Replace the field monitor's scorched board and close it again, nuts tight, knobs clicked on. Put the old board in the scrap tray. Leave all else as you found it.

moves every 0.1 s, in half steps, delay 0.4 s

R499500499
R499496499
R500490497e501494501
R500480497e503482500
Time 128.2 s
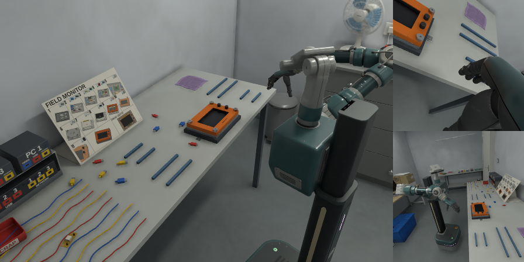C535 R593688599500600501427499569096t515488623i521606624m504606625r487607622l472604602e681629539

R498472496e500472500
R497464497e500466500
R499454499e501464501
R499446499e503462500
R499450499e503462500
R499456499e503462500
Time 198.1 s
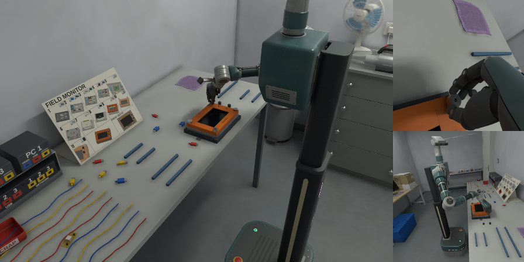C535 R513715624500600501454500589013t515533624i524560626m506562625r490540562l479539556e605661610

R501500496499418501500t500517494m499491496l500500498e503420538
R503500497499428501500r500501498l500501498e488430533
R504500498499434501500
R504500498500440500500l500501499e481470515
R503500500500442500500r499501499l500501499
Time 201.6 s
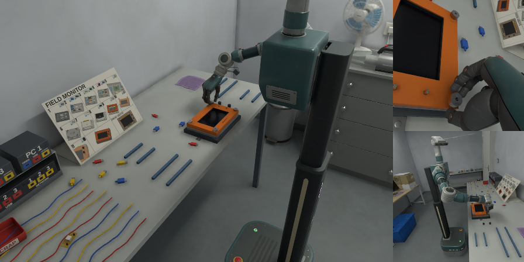C535 R513715625500600501412501453025t515527624i524567626m506566625r490541565l478540558e607636624

R498498493500560500500e521526487
R500498494500566500500e519548477
R498498496501570501500e514562470
R499500499501578501500t500505500i500495500m500495500
R499500499501594499500i500494500
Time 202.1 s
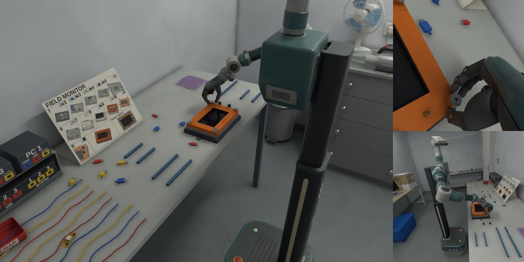C535 R513715624500600500400500509024t515527624i524567626m507566625r490540566l479539560e613636623

R499498499503590500500t500505500i500494500m500499500
R500498497503554500500t500505500i500496500
R501498499t501502499i499498499m499497499
R503498500500504500500t502508497i499495498m499493498r500500498l500501498
Rt502513495i498493497m499492497r500500497l501500497
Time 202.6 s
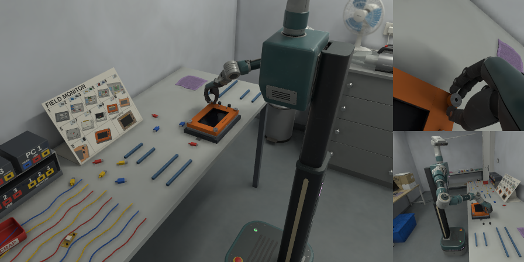C535 R513715624500600500436500577017t514531625i524562626m507564626r490540566l479539560e612653615

Rm500494498r500500497l501500497
R501498499501482499500t501515495i498491497m500494497r500500497l501500497
R501498499500440497500t501517495m500493497r500500497
R503496497499410499500i499490497r500500497l500500498
R503496497499410501500r500500497l500500498e517424535
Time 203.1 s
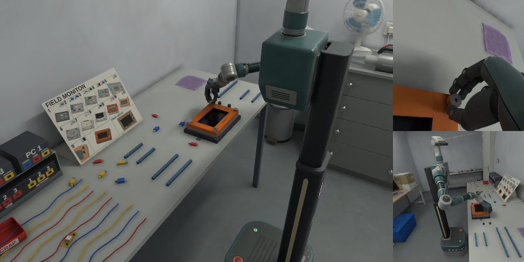C535 R513715624500600500438500578014t515533624i524562625m506562625r490540563l479539557e611654614

R500496497499420501500t499515495l500500498e497424535
R501496499500426500500r500501497l500501498e486434530
R501496499500434500500
R501496499499440501500
R501496499499440501500r499501499l500501499e479492508
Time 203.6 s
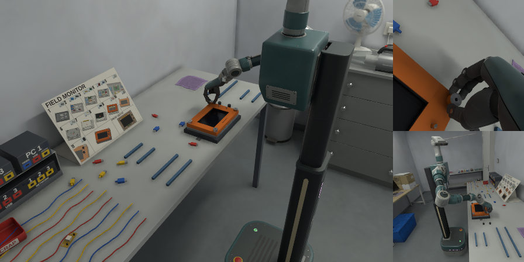C535 R513715625501600500402501518012t516534624i525561625m506562625r491540559l479539553e614639621

R501496499500436500500
R500496497500428500500
R500494497500418500500r500501499l500501499
R500494497500406500500
R500496497500396500500
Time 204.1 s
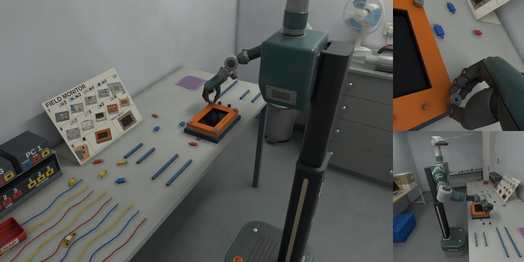C535 R513714625500600500406500467012t516534624i525561625m506562625r490541557l478541551e609634624

R500496497500390500500
R498496496499386499500e386510490
R498496496499386499500
R500494497501386499500
R501498496501386499500
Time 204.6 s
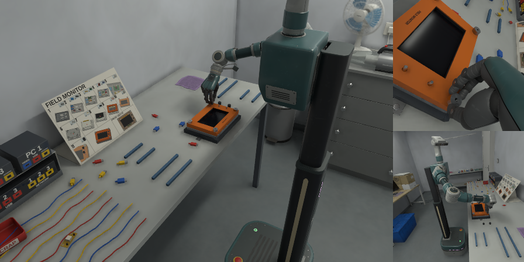C535 R512714625498600500473499404012t515534624i525561625m506562625r490542556l478542551e591642623

R501498496501386499500e423488480
R500498497501386499500
R501498496503388500500
R501500496503420500500
R503500497501464499500
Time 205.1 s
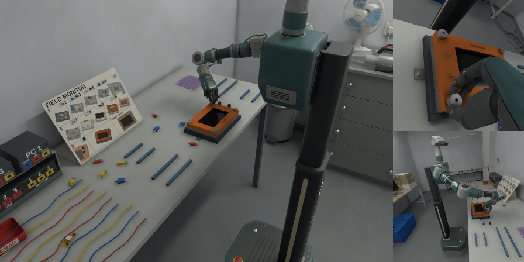C535 R512714624498600498561500421012t515534624i525560625m506562625r490542556l478542551e567641619

R503500497501490499500
hold
hold
R501494499
R503488497501502499500t499515495r500501500
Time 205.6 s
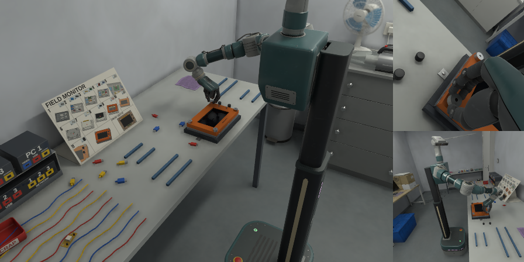C535 R512714624499600498594500467012t515534624i525560625m506562625r490542556l478542551e562639617

R518478501500526500500
R540474504501560501500e555490524
R566478512501584501500e586490531
R583490514500592500500e610492529
R591498514499594501500e625490524
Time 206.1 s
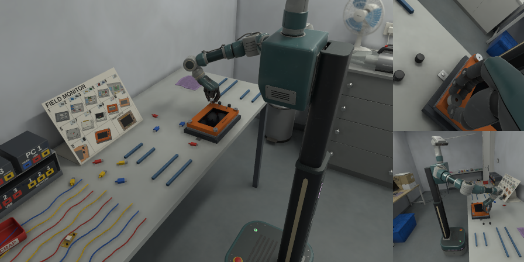C535 R514711624500600499589500455012t514534624i525560625m506562625r490543556l478542551e564638618

R590498512499594501500
R587500512500594500500
R582506511500594500500
R568522509500592500500
R548540507499592501500
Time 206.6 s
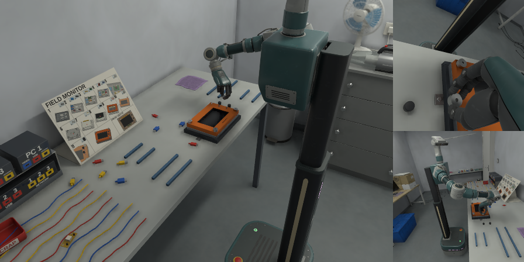C535 R533709628499600500535500406012t514534624i525560625m506562625r490543556l478542551e593635625

R527562503500592503500
R511578500501592501500e536494490
R504566498500568500500
R501540499501536501500t502514495i497491497
R500522497501512501500
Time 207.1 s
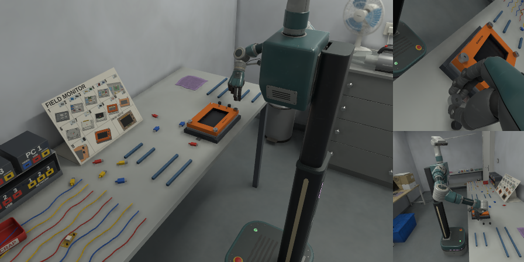C535 R549719632499600500445499416012t514534624i525560625m506562625r490543556l478542551e619628623

R500514494
hold
R500502497
hold
hold
